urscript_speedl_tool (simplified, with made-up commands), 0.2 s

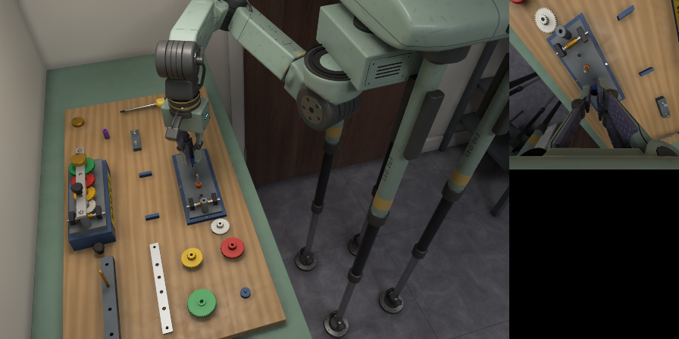R -135 682 658, 0 100 0, -97 0 24, 9. Base. Camera 791, 0 74 67, 100 -1 0

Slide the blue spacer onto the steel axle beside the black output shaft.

speedl(in_tool([0.004, 0.000, 0.005, 0.00, 0.00, 0.00]), a=5)
rq_move(255)
set_base([0.000, 0.000, 0.00])
